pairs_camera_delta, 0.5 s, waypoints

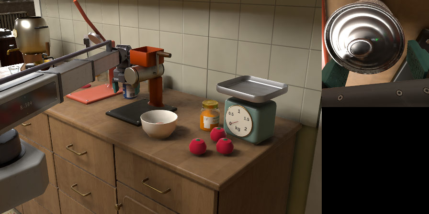R -160 -79 1644, 4 90 44, 96 9 -27, 94. Camera 554, -1 -94 -35

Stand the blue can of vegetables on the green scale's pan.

position x=+12 y=-14 z=+38 rotation rx=+0.1 ry=+0.0 rz=+0.0 grip=-18
